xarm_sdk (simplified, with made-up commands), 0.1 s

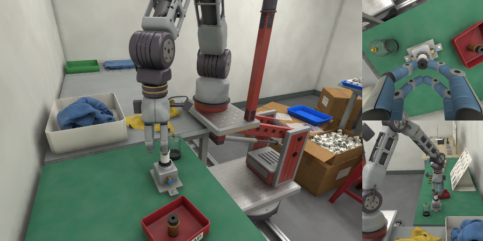R 664 327 116, -1 -1 -100, 33 94 -1, 17, tips 18 -16 147, 18 17 146, -18 7 144, -18 -5 143. Camera 798 779 433, -36 -81 -45, -92 40 1
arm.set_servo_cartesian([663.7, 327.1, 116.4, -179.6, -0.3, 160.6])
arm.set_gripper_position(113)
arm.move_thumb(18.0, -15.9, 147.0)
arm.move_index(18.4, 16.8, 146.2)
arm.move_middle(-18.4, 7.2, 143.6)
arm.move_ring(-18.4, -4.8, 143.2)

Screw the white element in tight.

arm.set_servo_cartesian([658.2, 319.9, 116.3, -179.6, 0.0, 130.1])
arm.set_gripper_position(14)
arm.move_thumb(18.0, -7.4, 143.5)
arm.move_index(19.4, 7.2, 142.6)
arm.move_middle(-18.4, 5.7, 143.1)
arm.move_ring(-18.4, -4.3, 142.2)
